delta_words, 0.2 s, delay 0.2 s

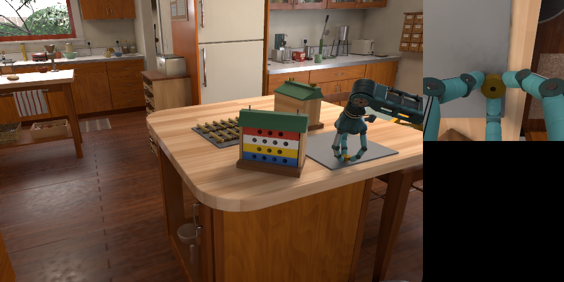R 440 436 928, 0 100 0, -14 0 -99, 24, tips 0 -21 152, 17 10 152, -17 10 152. Base. Camera 1377, -1 37 93, 100 3 0

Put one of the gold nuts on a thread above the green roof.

R left 1 up 25 away 1 tipaway 0 close 15t500511495i488492493m513492493 B500500500
